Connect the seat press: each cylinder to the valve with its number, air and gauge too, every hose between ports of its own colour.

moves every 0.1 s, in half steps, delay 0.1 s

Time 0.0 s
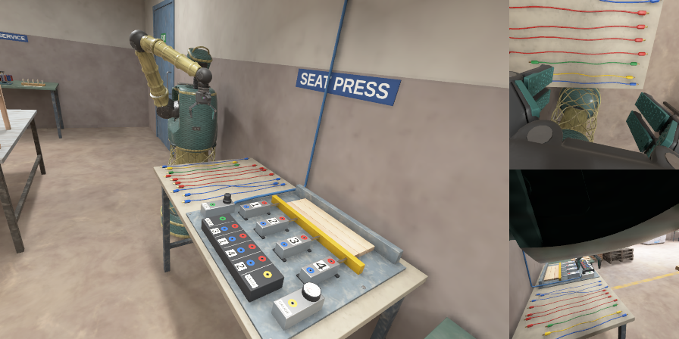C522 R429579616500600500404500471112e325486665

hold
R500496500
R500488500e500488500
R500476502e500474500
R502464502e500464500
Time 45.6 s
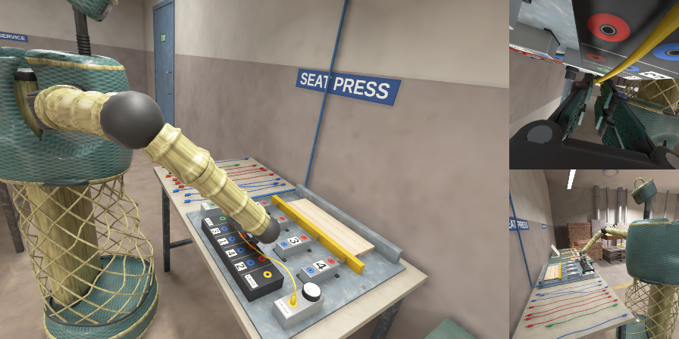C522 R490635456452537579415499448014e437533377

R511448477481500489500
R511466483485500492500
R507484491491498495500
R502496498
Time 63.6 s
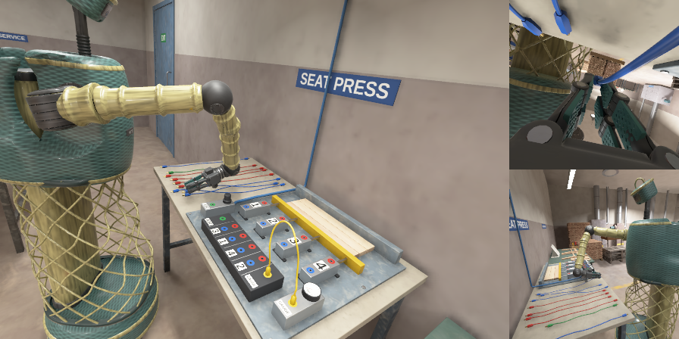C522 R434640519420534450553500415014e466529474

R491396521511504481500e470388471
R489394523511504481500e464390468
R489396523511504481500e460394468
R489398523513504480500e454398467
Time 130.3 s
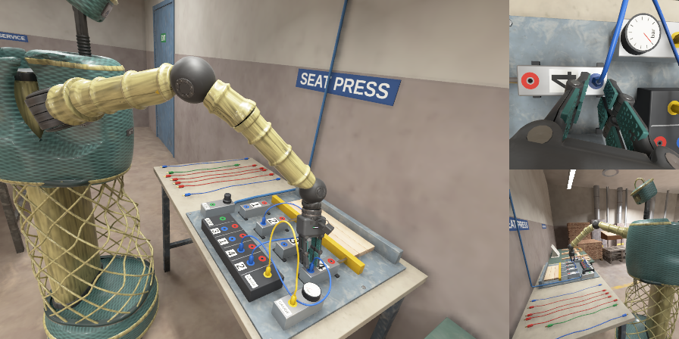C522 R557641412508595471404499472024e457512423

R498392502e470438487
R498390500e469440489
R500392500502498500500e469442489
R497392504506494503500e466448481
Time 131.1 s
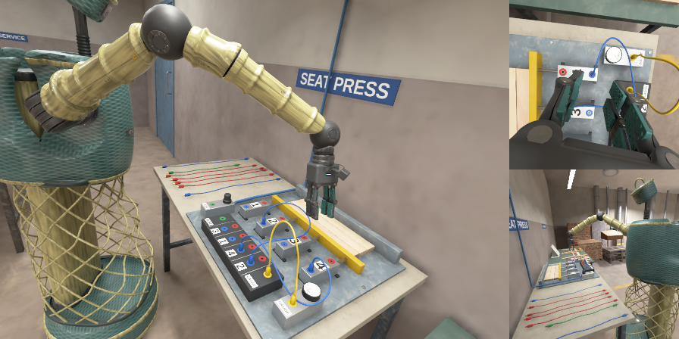C522 R556594414508597478407500463042e442488415

R460420553519474511500e461470464
R447442569520474513500
R438466580522472515500
R433494585522470517500
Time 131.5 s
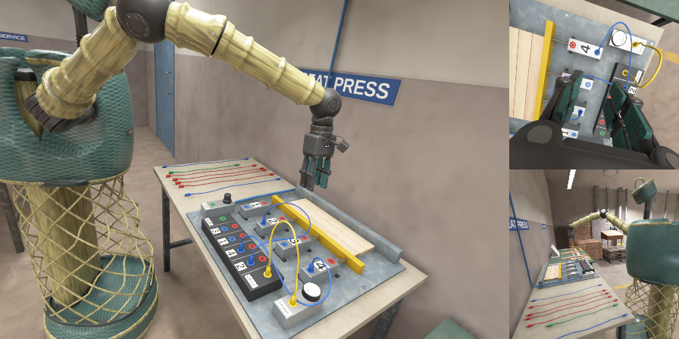C522 R548576424503600494416499446042e434480407

R433516587522470517500e492508475
R433528587521470519500e502520476
R433536585519470521500e510526485
R433542587519468523500e519532495
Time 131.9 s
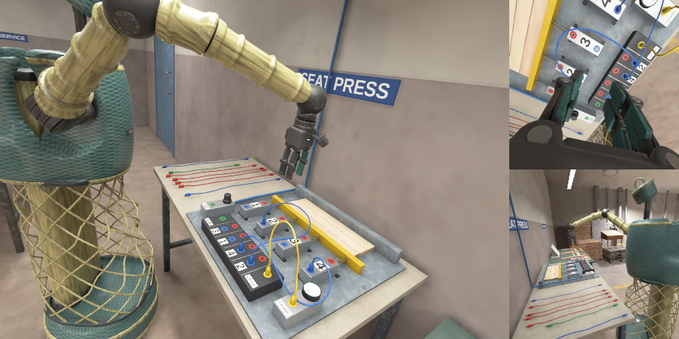C522 R533577443490599509430500428042e430480401

R433544585519468525500e526536500
R431544585516468527500e531536509
R433544583516468527500e536538517
R433544583514466528500e541540526
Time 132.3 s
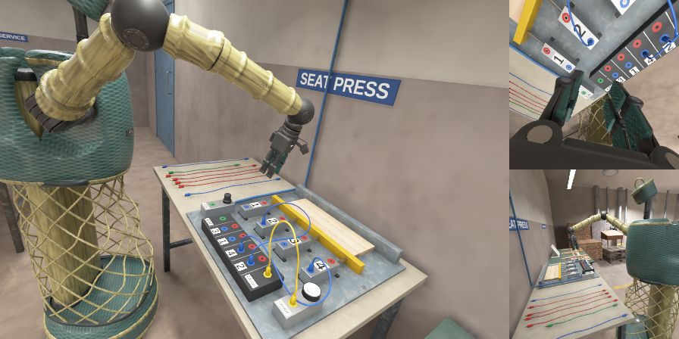C522 R518586461470594516450499413042e435487402

R433544583512466528500e544540533
R431544583510468530500e546542541
R431542581508468529500e547542551
R434542579506468529500e548542560
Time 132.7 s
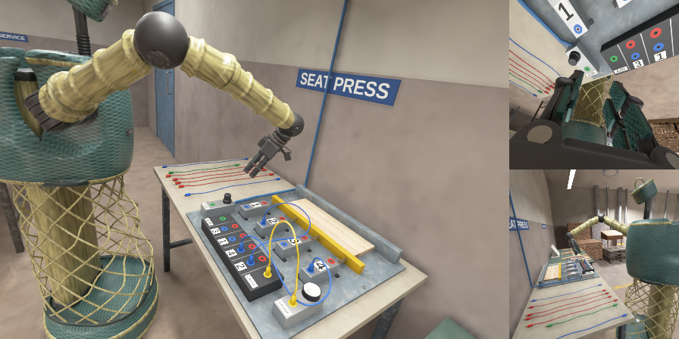C522 R503595479447584514474499403042e444495409

R434542579504468529500e549544566
R434540579502468529500e546546571
R434540579502470529500
R434540579500470528500
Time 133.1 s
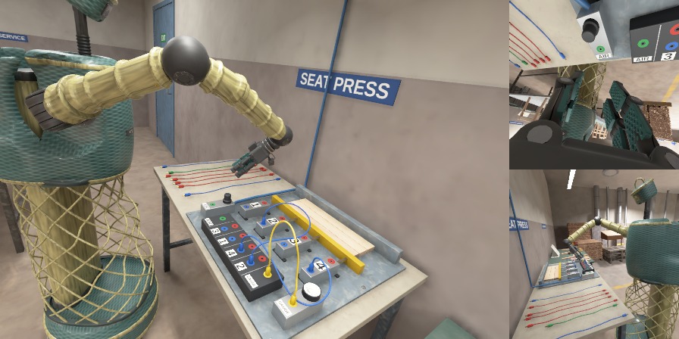C522 R488604496428570500499499400042e454504423

R434540577496470528500
R434540577496472526500e535554590
R434542577494472525500e531560592
R437542572493472523500e524558595
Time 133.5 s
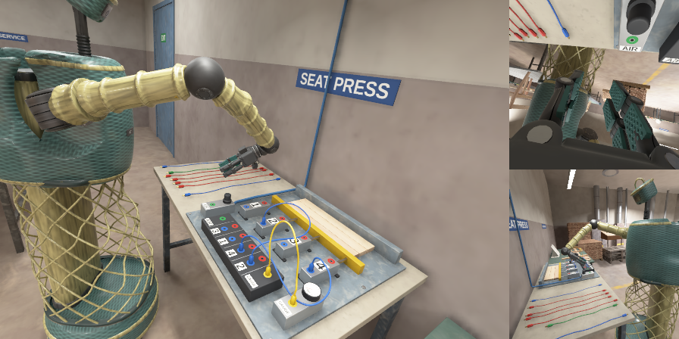C522 R473613513417553481522499402042e462515443

R435546573493474523500
R435550571493476521500
R435556567491476519500
R439564558492480515500e504570585
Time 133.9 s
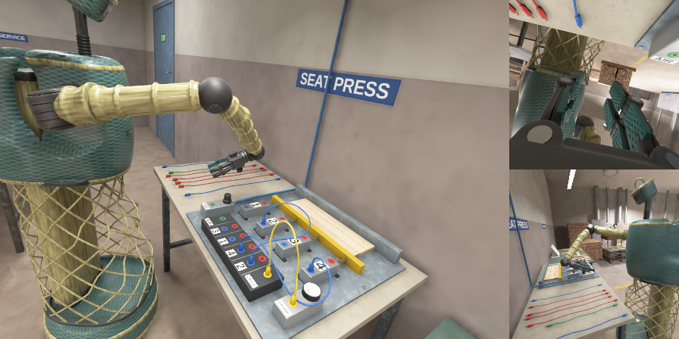C522 R459623529415537461542499409042e466528465

R443570546494484513500e502578571
R455564528497490508500e499560548
R468554513497496504500e498542526
R483532506
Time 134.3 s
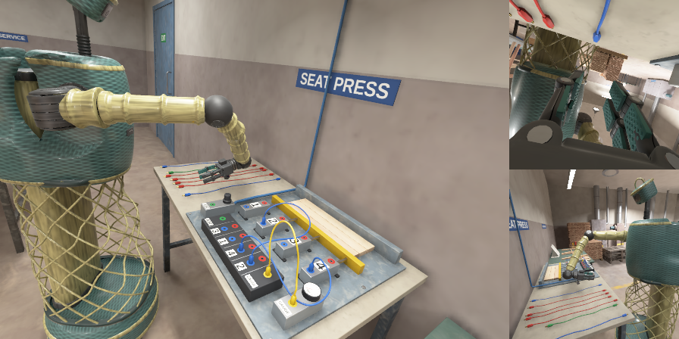C522 R447637539418526449553499415042e467543482

R496510501
hold
hold
R488512496500500500486
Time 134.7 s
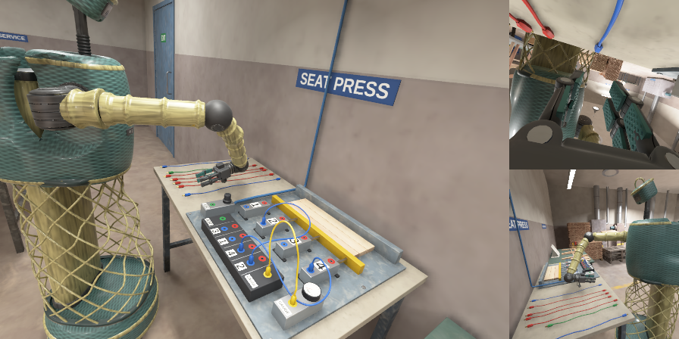C522 R445641540418525448553499415042e466547483

R477526491
R468536485502500500500
R464540485
R466538485e503526490
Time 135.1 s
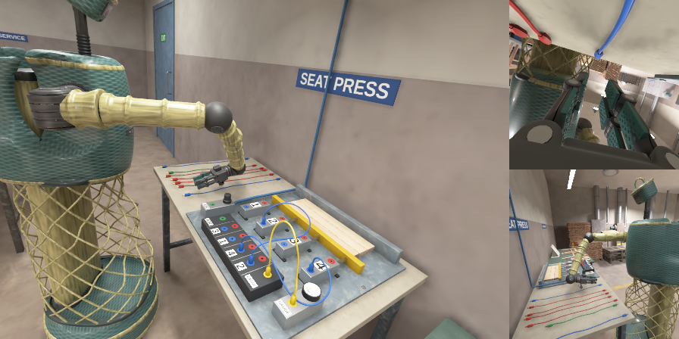C522 R440646538418525448553500415028e467549483

R470534487
R475526488
R483520491
R486514496
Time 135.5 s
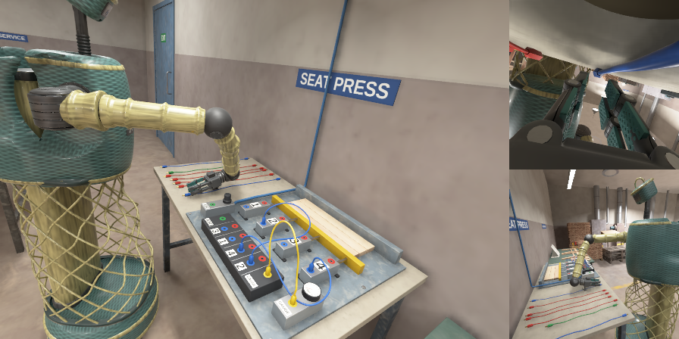C522 R433654535418525448553500415028e467553481

R488510496
R494506497
hold
hold
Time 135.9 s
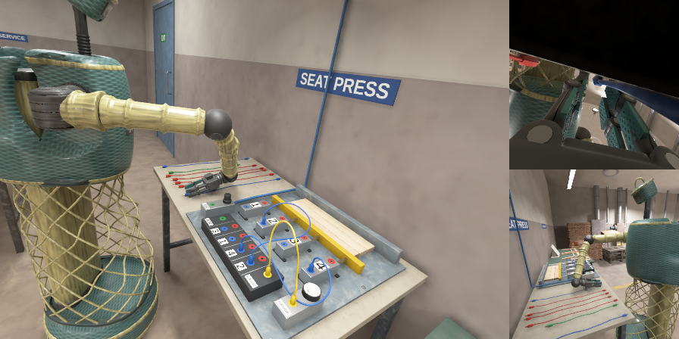C522 R431656534418525448553500415028e467554481

R498502500500500500490
R498502500500500500490
R498502500500500500490
R500502500500500500481
hold
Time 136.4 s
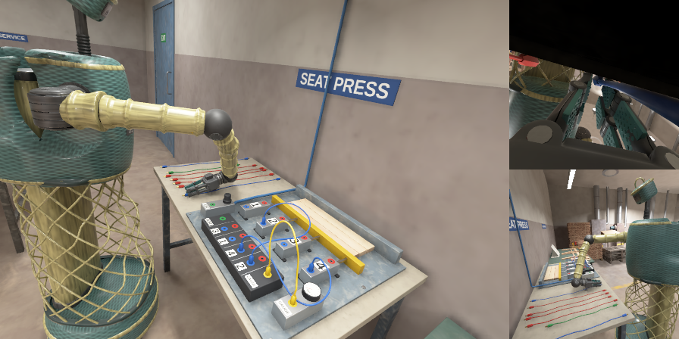C522 R431656534418525448553500415018e467554481

hold
hold
hold
R500492500500500498500
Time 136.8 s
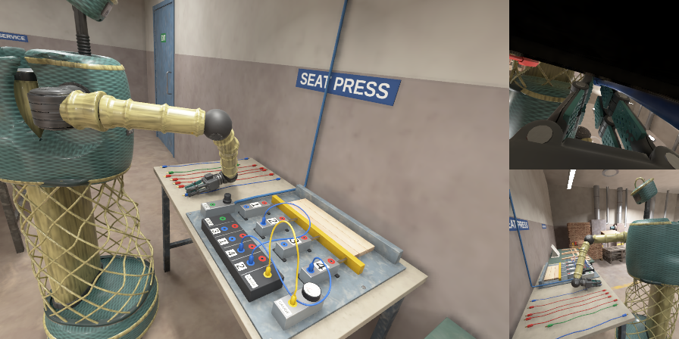C522 R431656534418525448553500415014e467555481

R500472500503500496500
R500448500505500493500e503452480
R502432498505500491500
R502432498505500493500
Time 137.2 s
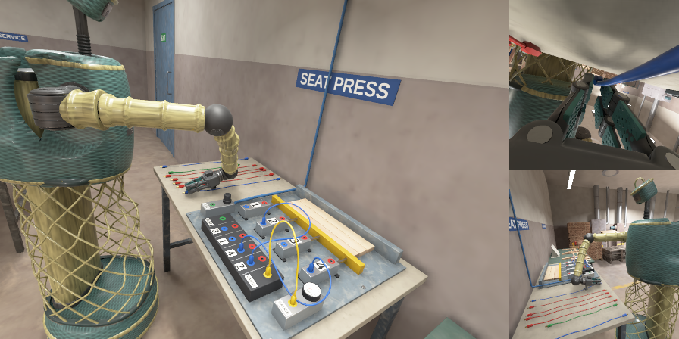C522 R431650534419528449553500415014e467548479

R502444500505502495500
R500464500503502496500
R500486500
hold
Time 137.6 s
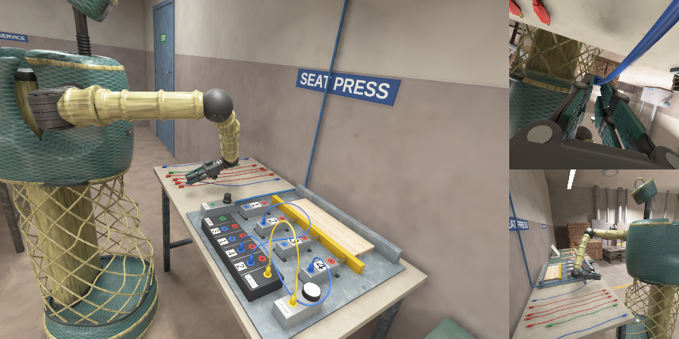C522 R432638534420535450553501415014e467536475

hold
R500500500
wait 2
R500500498
Re501504494
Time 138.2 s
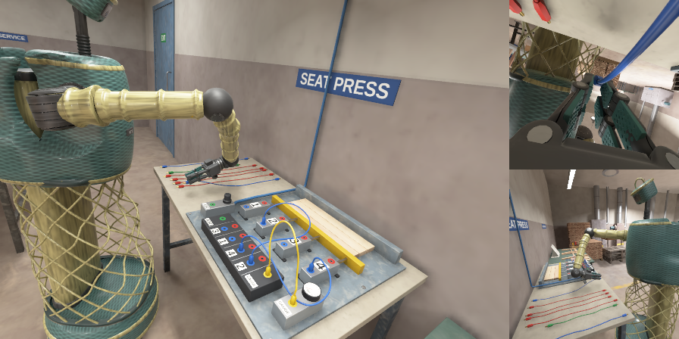C522 R432638534420534451553500415014e467535475

hold
hold
hold
R502470502503500492500
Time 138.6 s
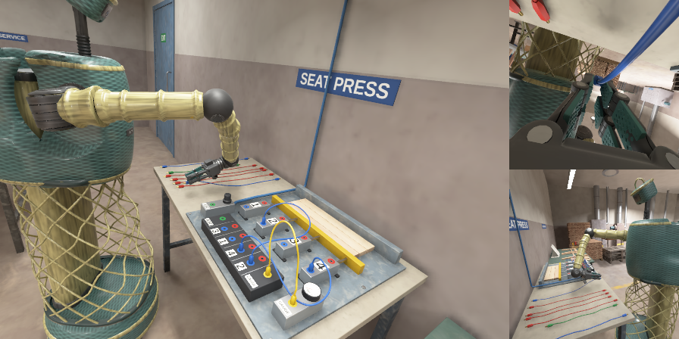C522 R432638533420534451553500415014e467536474

R502438500506502487500e492432475
R502412498511504481500e486408458
R503400496513504480500e479398450
R507394497513504478500e469390447
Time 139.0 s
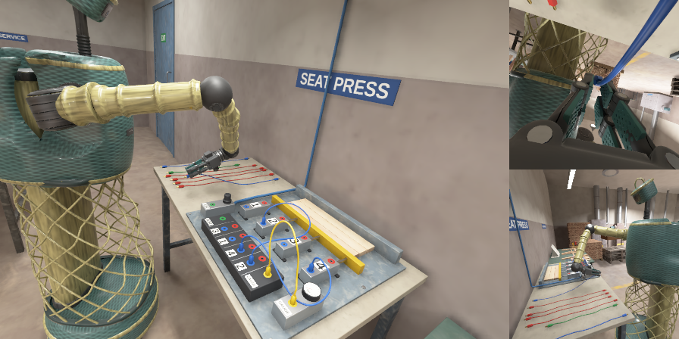C522 R432626533423544453552500414014e465523469

R507392497511504477500e463392446
R505392497511504477500e458396445
R505394497513504478500e453402447
R509394495513506478500e450406444
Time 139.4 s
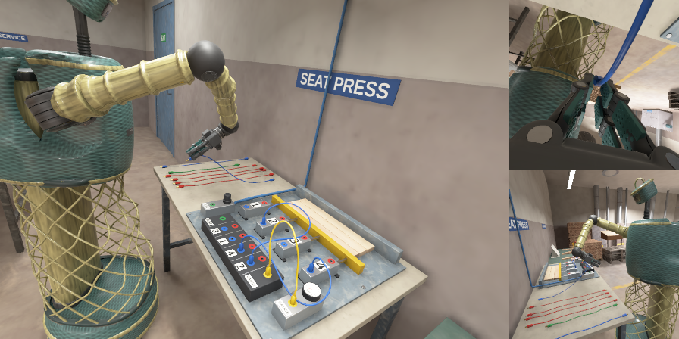C522 R434602532432562461549499413014e457499457

R511394494511504477500e445412445
R515396494511504477500e445422447
R522400491511504479500e445432449
R539410485509504483500e452448453
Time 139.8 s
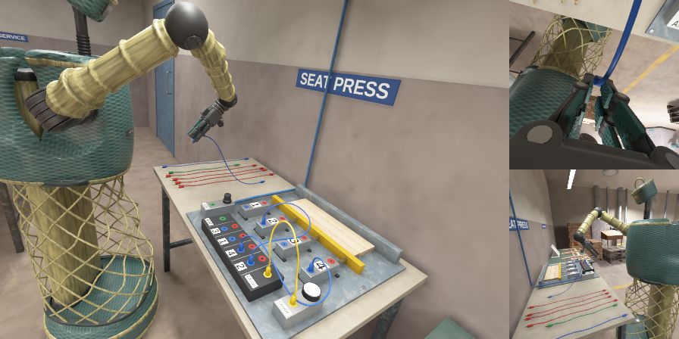C522 R436579531443576470546500411014e445479445

R554428480506504487500e468470459
R573462474503504490500e488494470
R585498472503504494500e507514481
R587532472500504498500e522532491
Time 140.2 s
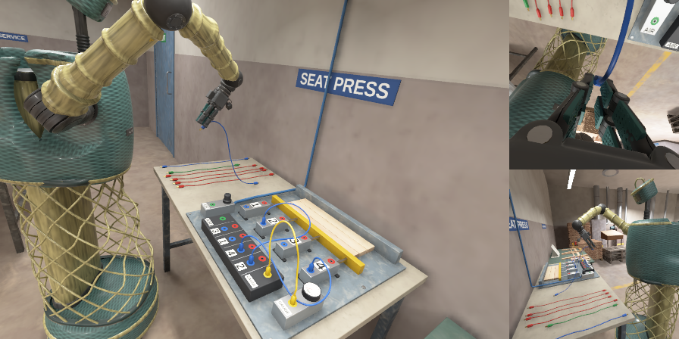C522 R448563527451584477543500410014e438471435

R585554472500504498500e529540496
R580568467e533546495
R575570460500504498500e529546492
R568570451e525546483
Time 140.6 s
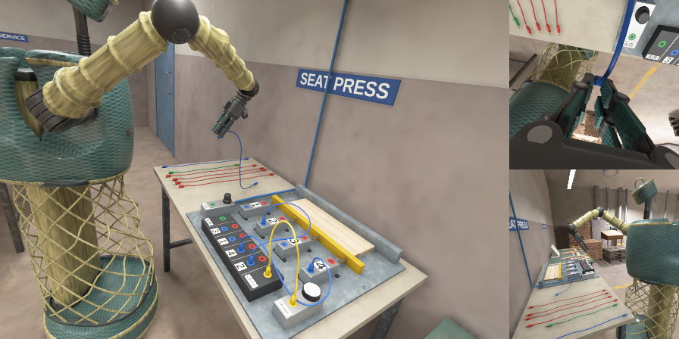C522 R467573520451584479540500408014e444480433

R561566442500504498500e520542475
R553560431501504496500e511534463
R544554420501504494500e501528450
R533546412501504490500e489520436
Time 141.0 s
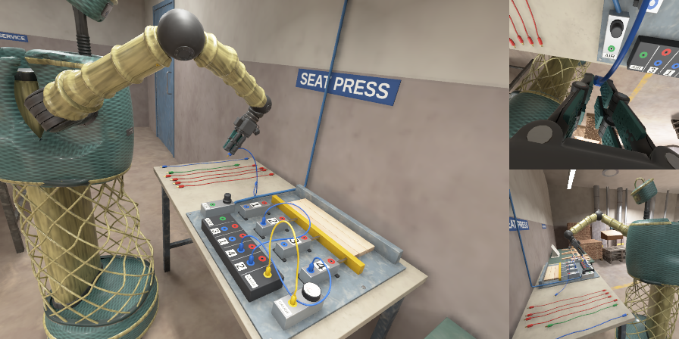C522 R481587508451585481537500407014e448489427

R524538405504504488500e477512424
R515528399504502486500e466504416
R507522396504504484500e457502411
R503520395504504484500e451502410
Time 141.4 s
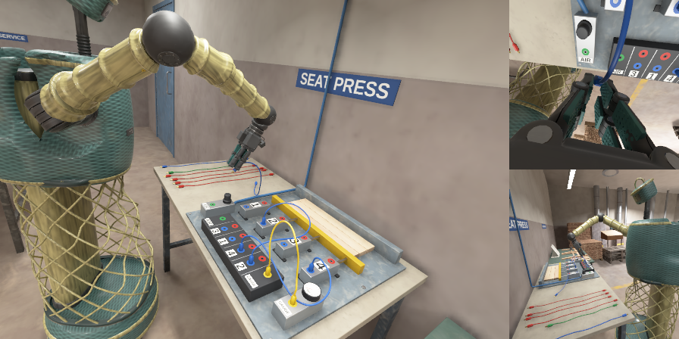C522 R487596487457589485534500406014e443492411

R499520397504504484500e448504412
R497524398504504484500e446508413
R496532402505504482500e444516413
R497544409505502479500e442522415
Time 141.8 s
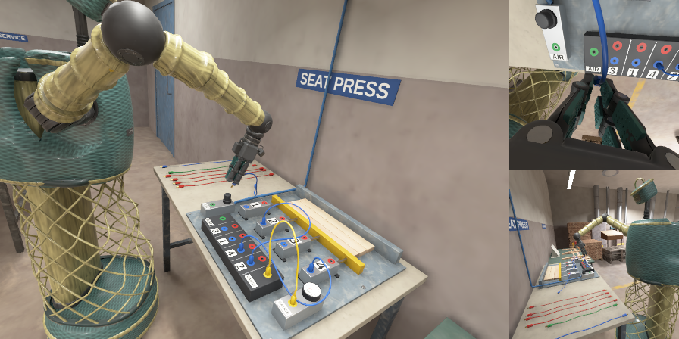C522 R487601464468594490531500405014e432493390

R499558413506502473500e440526416
R499568425509502465500e438536416
R501574439510502461500e439542420
R500580456512502457500e442546429
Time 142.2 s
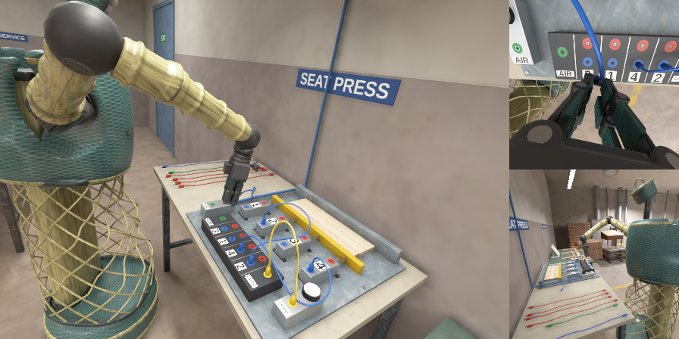C522 R487614445488599496529500404014e419500371

R501580468512500457500e449548438
R501566480510500463500e462544454
R499550490508500471500
R500526498504500484500
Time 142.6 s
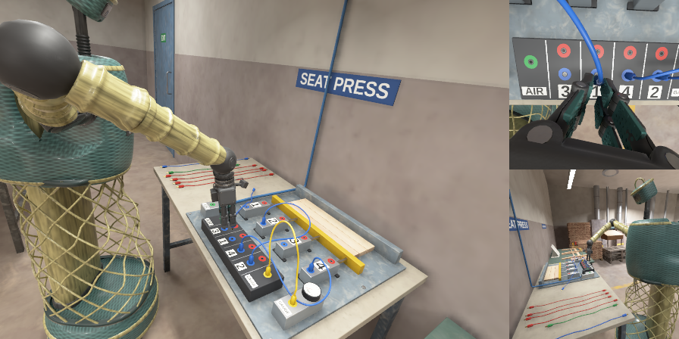C522 R487631437517598505529500404014e408510358

hold
hold
hold
hold
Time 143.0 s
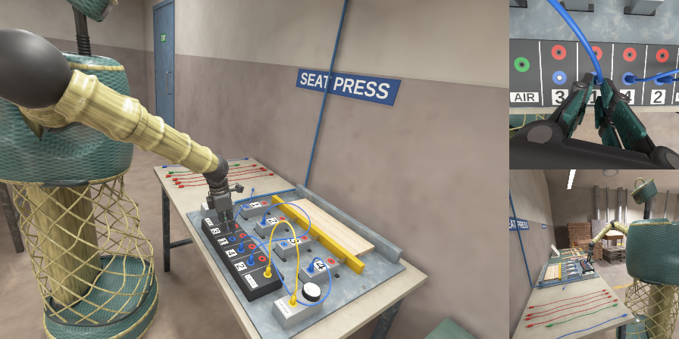C522 R487634436524597507529500404014e407513356

R500498502
hold
hold
hold
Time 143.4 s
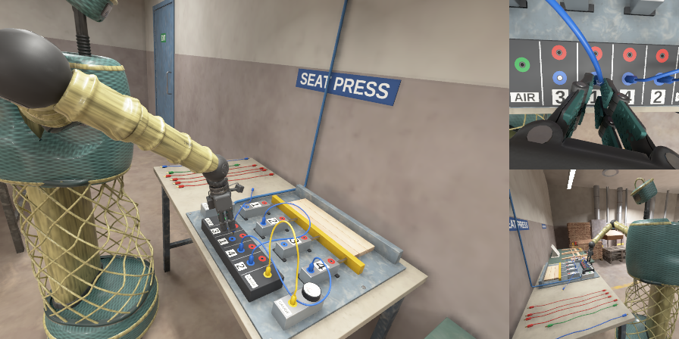C522 R487634436524597507529500404014e407512356

hold
R500508500500500498500
R500516500
R498520502502500498500
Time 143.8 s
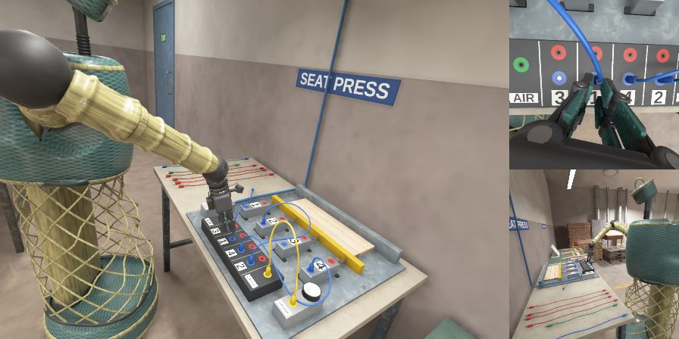C522 R487635436524597507529500404014e407513356

R500520502
R500518500500500498500
R500514500
R498512502
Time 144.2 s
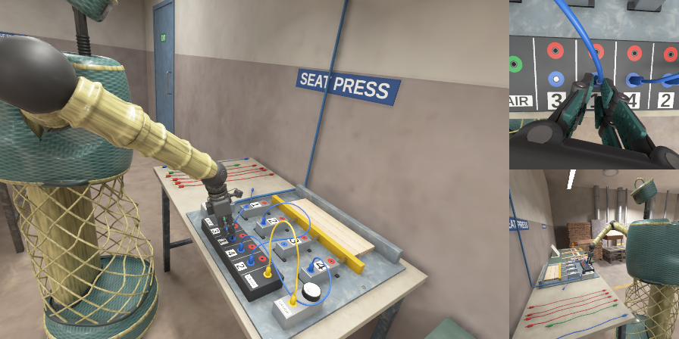C522 R487639436525596508529500404014e408515356

R500508502
R500506500
R500506500
hold
hold
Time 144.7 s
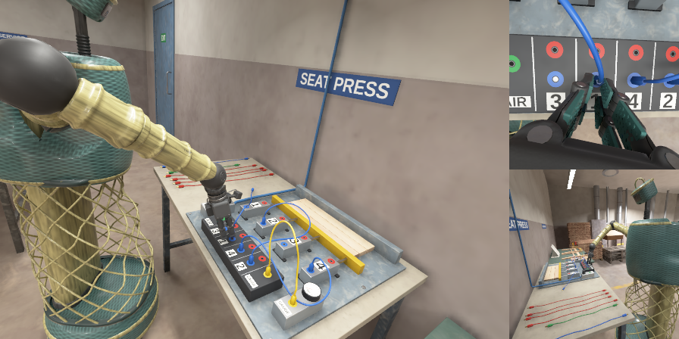C522 R487640436526596508529500404014e409515356

R500514500
R500522500
R500526500e510514501
R498526500e510516501
R498532498
